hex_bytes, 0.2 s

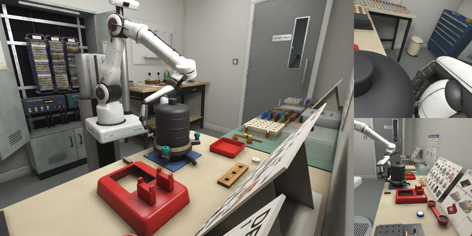R -90 269 743, 1 97 -26, -100 0 -4, 20, tips 20 47 177, 34 88 179, 9 88 178, -14 57 94, -30 56 84. Base. Camera 361, 0 29 96, 100 -1 0

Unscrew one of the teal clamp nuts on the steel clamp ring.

7FC8088017F77FF817F7280A8447EE7FC80D7F380180A7F38008067EC7FD8007F3800800800
